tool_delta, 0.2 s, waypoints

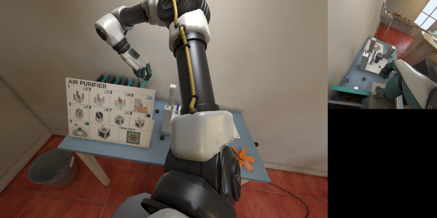R -78 323 545, 4 98 22, 93 4 -35, 30, tips 15 24 124, 23 69 125, 6 69 125, -10 41 65, -22 39 59. Base. Head -64 42. Camera 610, 6 70 71, 100 -9 0

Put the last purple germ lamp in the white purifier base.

R538501536504503483501i500500500m500500500r500500500l500500500 B500500500 E501500
